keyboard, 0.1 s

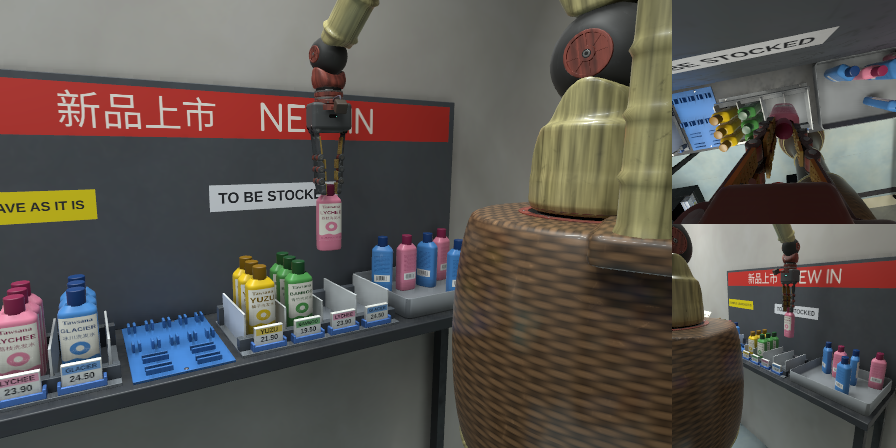R -15 73 1010, 1 100 0, 93 -1 36, 26. Base. Camera 368, 0 16 99, 100 0 0

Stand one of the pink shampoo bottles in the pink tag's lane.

> a7 f18 s3 q2 x7
